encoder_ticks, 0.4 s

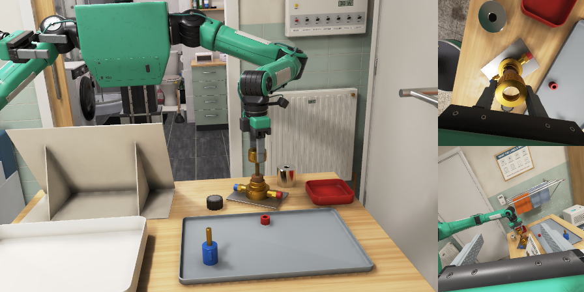R joints 41 39 -19 112 -66 60 -24, 559 -124 472, 13 99 -7, 96 -14 -23, 110. L joints 52 59 -58 96 -109 90 132, 582 405 140, 1 1 -100, 99 17 1, 52. Torso joints 769. Base. Camera 1676 222 551, -94 6 -32, 8 100 -4
2518,2487,1832,3321,1294,2736,1772,110,2641,2718,1391,3146,805,3074,3550,52,769,0,0,2048

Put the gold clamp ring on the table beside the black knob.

2517,2487,1832,3322,1294,2736,1772,110,2642,2716,1384,3175,805,3078,3507,42,769,0,0,2048
